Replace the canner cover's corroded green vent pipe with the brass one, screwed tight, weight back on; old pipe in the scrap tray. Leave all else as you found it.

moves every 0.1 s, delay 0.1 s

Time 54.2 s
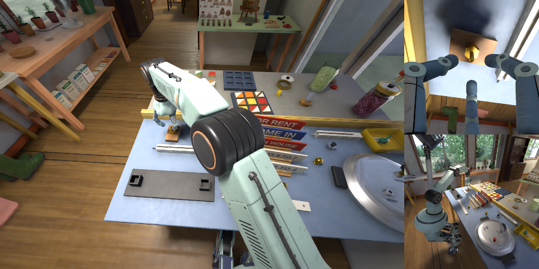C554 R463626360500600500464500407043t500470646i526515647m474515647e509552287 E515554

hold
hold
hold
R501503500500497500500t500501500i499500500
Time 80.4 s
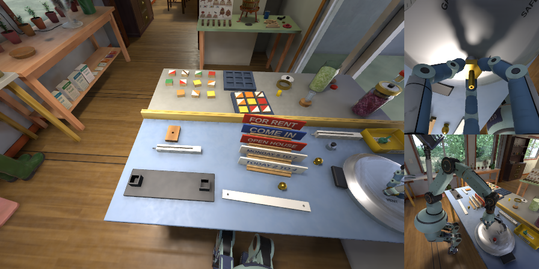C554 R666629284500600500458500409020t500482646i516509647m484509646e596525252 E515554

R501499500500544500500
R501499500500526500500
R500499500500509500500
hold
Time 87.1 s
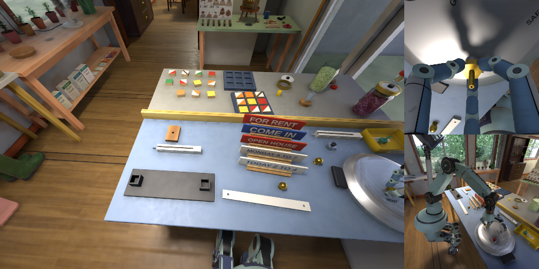C554 R666629284500600500477500403020t500482645i516509645m486510645e596525252 E515554

R501504500499519500500
R501504500500519500500
R501505499500516500500t500514493i480492490m515486490
R501504499500512500500
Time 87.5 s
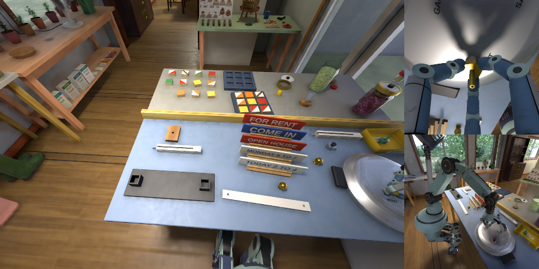C554 R666629284500600500453500412020t500482645i518508645m487511645e596525252 E515554

R501504499500508500500i478495490m513484491
R502504499500507500500
R502504499500507500500
R500500500500498500500t500515493i477497490m512482491
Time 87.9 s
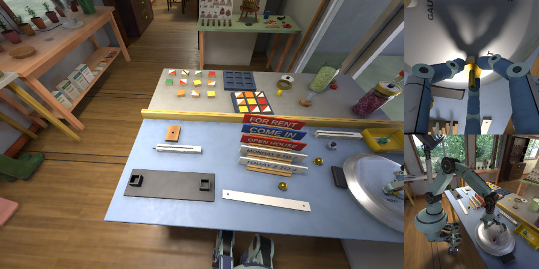C554 R666629284500600500443500418020t500482645i518507645m487512645e596525252 E515554

hold
Ri476498489m511481490
hold
hold
R500501500500496500500t500509496i487497495m508491495
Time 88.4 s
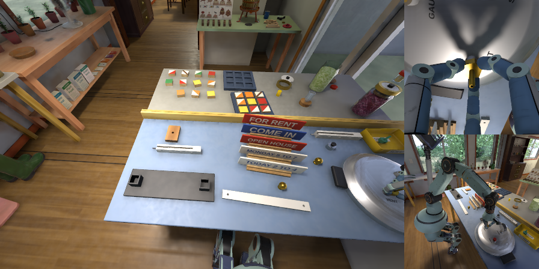C554 R666629284500600500446500416020t500482646i518507645m487512645e596525252 E515554

R500501500500491500500t500501500i499500500m501499500
R500501500500489500500t500498500i502501500m498501500
R500499500500490500500t500496500i503502500m497502500
R500490500500493500500t500492500i506504500m492504500
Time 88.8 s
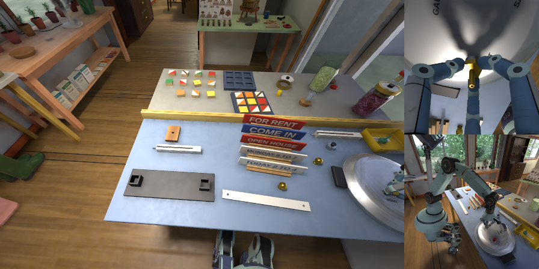C554 R666629284500600500455500411023t500480646i519508646m485512646e596525252 E515554

R500478501t500492500i507505500m491503500
R498470508i504505501m492501501
R496467518t500496501i504504501m494501501
R492480532500500501500
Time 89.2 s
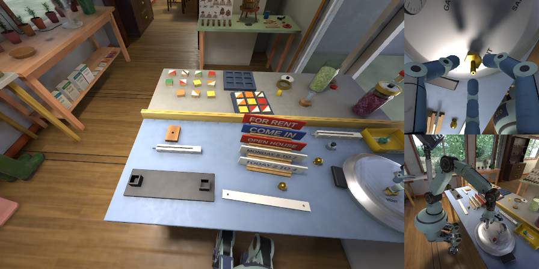C554 R665621286501600500461500408039t500472646i525513646m477515646e593523251 E515554

R488495544
R487503550t500499500
R486503551i500501500m499500500
R486504551501499500500
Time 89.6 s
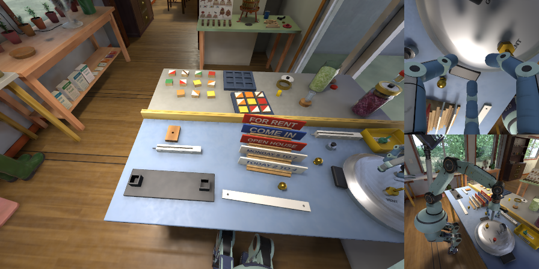C554 R661616303500600500461500408045t500470647i527515647m474516647e592525257 E515554

R486506550
R488513548500498500500
R488520545500497500500
R490528539501497500500
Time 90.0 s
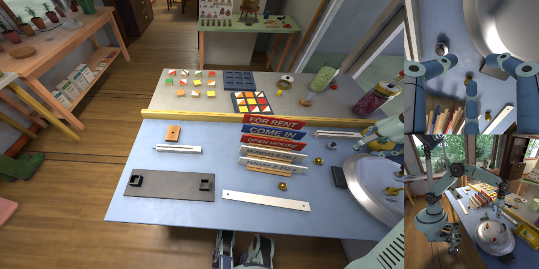C554 R655619324500600499463499407046t500469647i527515647m473516647e594534268 E515554

R491531532501496500500
R494527522501497500500
R497520513501498500500
R499511506
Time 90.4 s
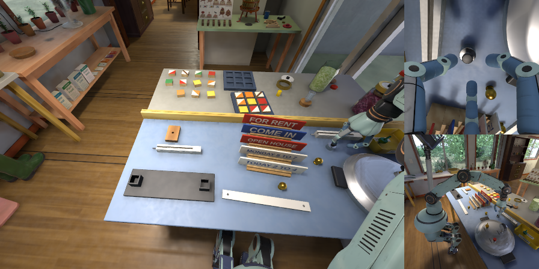C554 R652631338500600499467499406046t500469647i527516647m473516647e595545276 E515554

hold
hold
hold
hold
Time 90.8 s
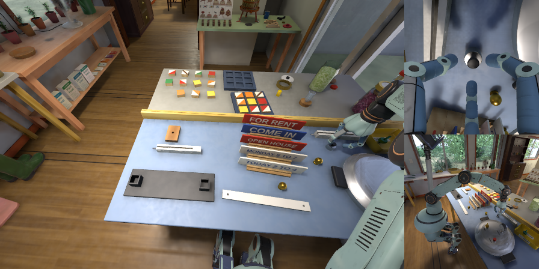C554 R651634340500600500468500405046t500469647i527516647m473516647e596547278 E515554

R500511499t500501500i499499500m501499500
R500521498t500505498i494497498m505497498
R500523499500501500500t500501500i499500500m500499500
R500518500m500500501
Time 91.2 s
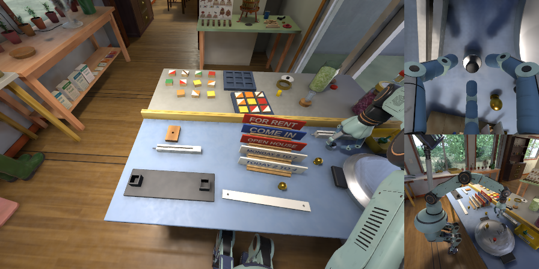C554 R651638339500600500468500405043t500471646i525515646m475515646e596548278 E515554

R500511500i502501501m499501501
hold
hold
Rt500506500i495497500m505497500
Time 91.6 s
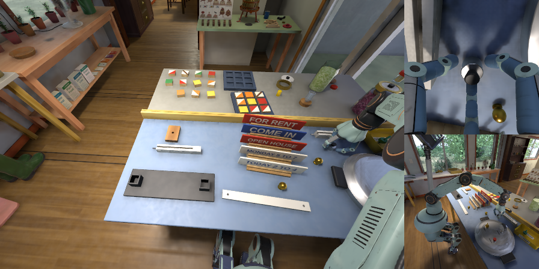C554 R651644339500600500467500406043t500470647i525515647m475515647e597550279 E515554

Rt500512500i490494500m511494500
Rt500512500i490494500m511494500
Rt500503499i497498499m503498499
Rt500504497i493496496m507495496
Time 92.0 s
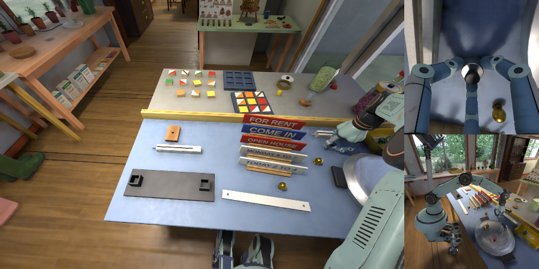C554 R651643339500600500467500406027t500479648i519511648m481512648e597550279 E515554

Rt500509495i486492492m513492492
Rt500512494i484491491m516491491
hold
Ri486492493
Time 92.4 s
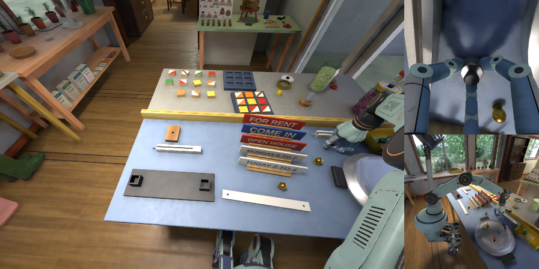C554 R651644339500600500467500406025t500480646i518510646m482510646e597550279 E515554

hold
hold
R500488499
R500475499
R500461499
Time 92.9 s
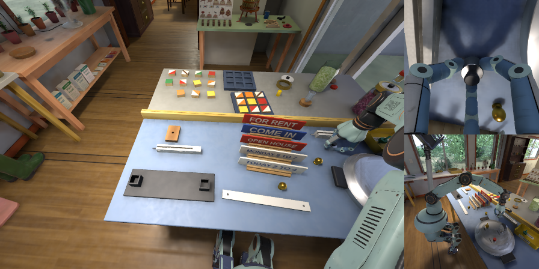C554 R651642339500600500467500406025t500480646i518510646m482510646e597549278 E515554

R501453497
R503451487
R506456475
R510468462
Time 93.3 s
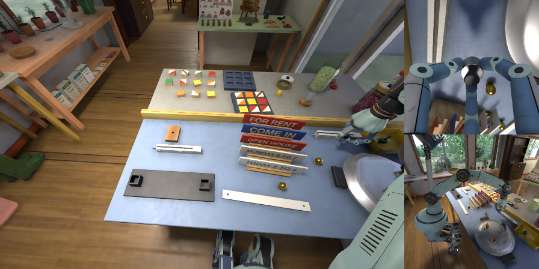C554 R652623337500600500467500405025t500480646i518510646m482510646e594541274 E515554

R512479453
R513487450
R514490449
R514493448
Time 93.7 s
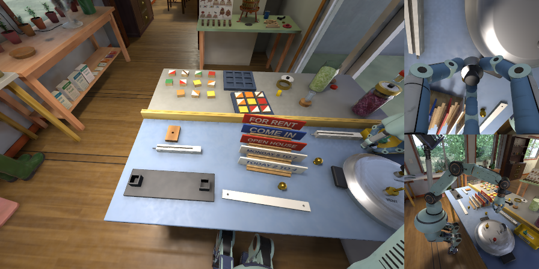C554 R657613318500600501467501406025t500480646i518510646m482510646e592529263 E515554

R514495448
R513497450
R512498454
R510499464
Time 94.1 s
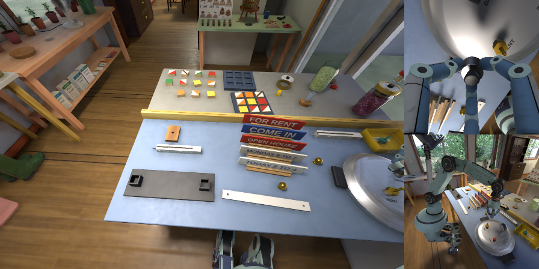C554 R662611296500600501467501406025t500480646i518510646m482510646e591522253 E515554

R507500475
R503500487
hold
hold
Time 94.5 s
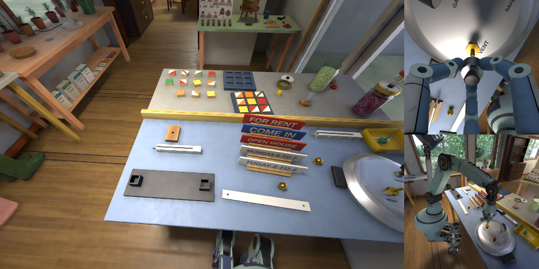C554 R665611284499600501467501406025t500480646i518510646m482510646e591520249 E515554

hold
hold
R501507501
R501513501
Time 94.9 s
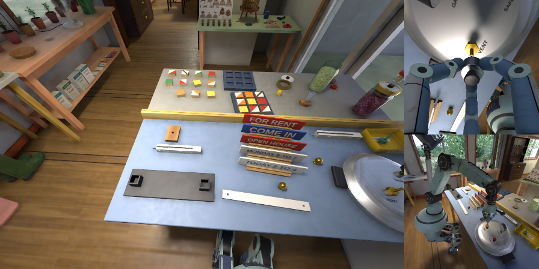C554 R665610284500600500467500406025t500480646i518510646m482510646e591520249 E515554

R500515501
R500512500
R500506500
hold
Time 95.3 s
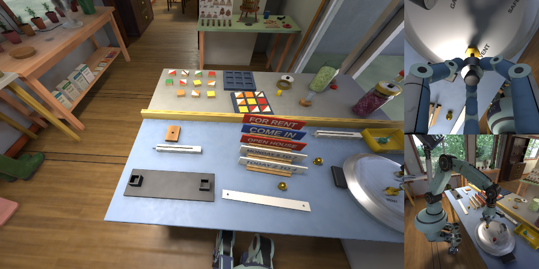C554 R666616284500600500467500406025t500480646i518510646m482510646e592521250 E515554

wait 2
R500500500
R500501500
R500503500
R500505500
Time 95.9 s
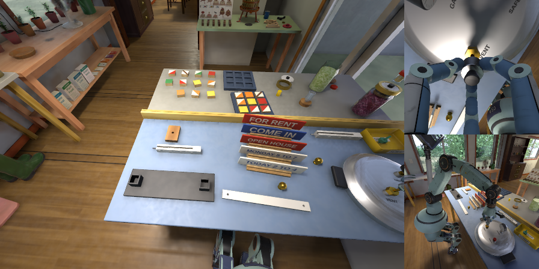C554 R666617284500600500467500406025t500480646i518510646m482510646e592522250 E515554

R500506500
R500505500
R500505500
R500505500
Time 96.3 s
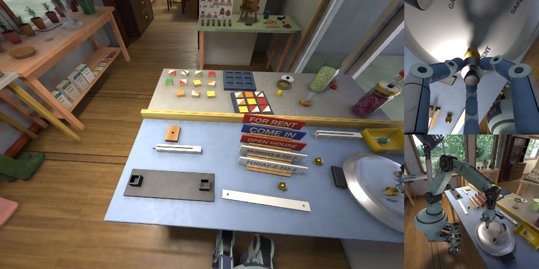C554 R666619284500600500467500406025t500480646i518510646m482510646e593522251 E515554

R500506500
R500506500
R500505500
R499504500
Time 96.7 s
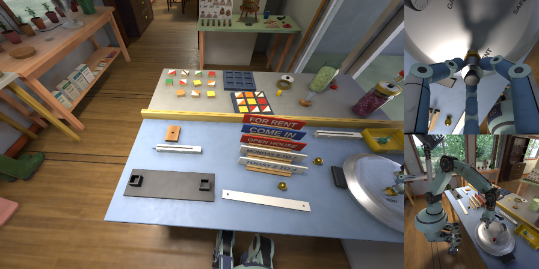C554 R666622284500600500467500406025t500480645i518510646m482510646e594523251 E515554

R500500500
R500499500
hold
hold
